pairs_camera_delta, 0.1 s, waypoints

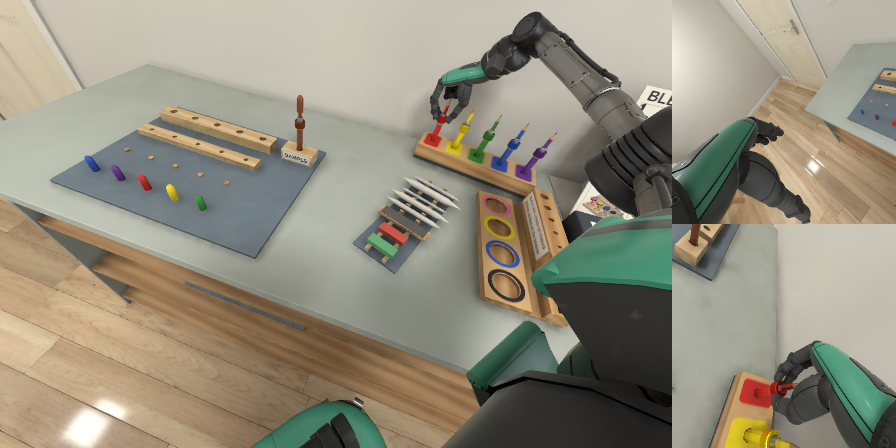R 273 -277 670, -2 59 81, -72 -57 39, 15, tips 15 30 124, 24 61 125, 7 59 125, -10 43 56, -22 42 51. L -442 -156 -32, -11 64 76, 75 55 -36, 96, tips 15 12 123, 21 -106 124, 4 -106 125, -13 -107 122, -28 -104 102. Base. Head -32 39. Camera 1215, 11 -64 -76

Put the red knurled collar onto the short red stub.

R: position x=-2 y=+1 z=+1 rotation rx=-4.1 ry=+21.8 rz=+26.3 grip=-14 thumb thumb_x=+1 thumb_y=+10 thumb_z=-3 index index_x=-1 index_y=-4 index_z=-1 middle middle_x=+0 middle_y=-6 middle_z=-2 ring ring_x=+0 ring_y=+0 ring_z=+0 little little_x=+0 little_y=+0 little_z=+0 | L: position x=+0 y=+0 z=+0 rotation rx=-0.1 ry=+0.4 rz=+0.6 | base forward=+0 left=+0 turn_left=+0.0 | head pan=+0.0 tilt=-1.0
